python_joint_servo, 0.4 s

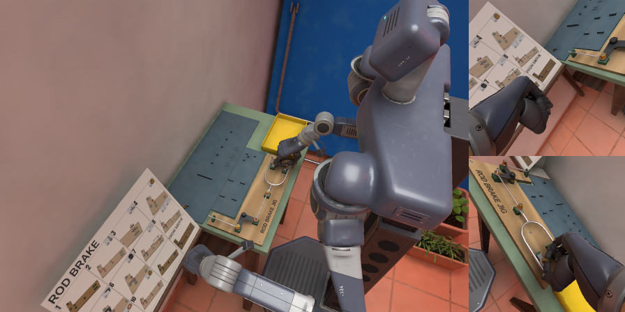R joints -15 -42 12 129 24 -54 -27, 264 -163 22, 0 0 -100, 89 46 0, 0, tips 15 35 106, 19 56 108, 7 45 62, -10 43 56, -22 42 51. L joints -66 -50 77 111 66 -60 -29, 361 338 66, -1 0 -100, -90 43 1, 0, tips 21 -44 80, 18 -47 124, 6 -44 74, -10 -40 66, -22 -39 60. Torso joints 657. Base. Camera 138 635 1005, 26 -59 -76, -92 -39 0
right.servo_j([-0.258, -0.736, 0.209, 2.252, 0.421, -0.935, -0.473])
right.gripper.move(0.000)
right.move_thumb(0.015, 0.035, 0.106)
right.move_index(0.019, 0.056, 0.108)
right.move_middle(0.007, 0.045, 0.062)
right.move_ring(-0.010, 0.043, 0.056)
right.move_little(-0.022, 0.042, 0.051)
left.servo_j([-1.152, -0.879, 1.335, 1.931, 1.146, -1.054, -0.513])
left.gripper.move(0.000)
left.move_thumb(0.021, -0.044, 0.080)
left.move_index(0.018, -0.047, 0.124)
left.move_middle(0.006, -0.044, 0.074)
left.move_ring(-0.010, -0.040, 0.066)
left.move_little(-0.022, -0.039, 0.060)
torso.move(0.657)
base.move(0.000, 0.000, 0.000)

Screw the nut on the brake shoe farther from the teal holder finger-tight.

right.servo_j([-0.258, -0.737, 0.207, 2.249, 0.420, -0.933, -0.474])
right.gripper.move(0.003)
right.move_thumb(0.015, 0.032, 0.106)
right.move_index(0.019, 0.059, 0.108)
right.move_ring(-0.011, 0.042, 0.056)
left.move_index(0.018, -0.048, 0.125)
